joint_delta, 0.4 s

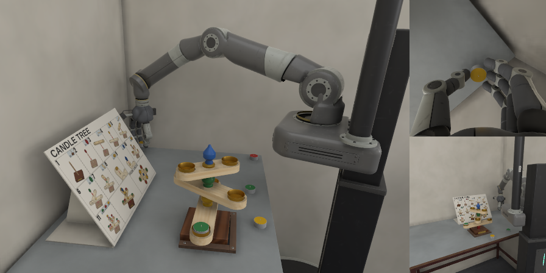R joints 3 67 2 55 -21 66 12, 795 -33 54, 3 -2 -100, 87 -50 4, 34, tips 0 -28 176, 30 21 177, 0 29 179, -30 23 177. Torso joints 784. Base. Camera -6 968 544, 41 -85 -34, -90 -44 3

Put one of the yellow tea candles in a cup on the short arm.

R475369515685503438569486t500500500i500502501m500496499r500503501
